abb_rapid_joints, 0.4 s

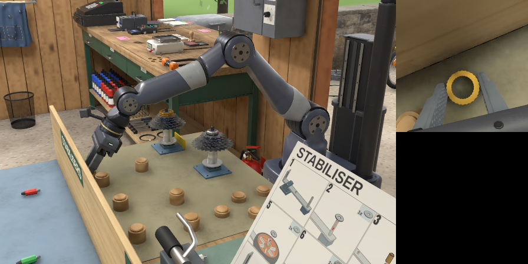R joints 8 52 54 0 40 0, 763 -91 900, 55 -7 -83, -13 -99 0, 44. Torso joints 403. Base. Camera 987 1044 1457, -42 -83 -37, -89 45 -1
MoveAbsJ [7.5,51.9,53.8,0.3,40.4,0.0], vmax, fine, tool0;
g_MoveTo 43.7;
Set_torso [403.3];
Set_base [0.0,0.0,0.0];

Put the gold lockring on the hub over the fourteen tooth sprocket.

MoveAbsJ [7.2,47.6,52.3,0.1,46.1,0.4], vmax, fine, tool0;
g_MoveTo 25.0;
Set_base [0.1,0.0,0.0];
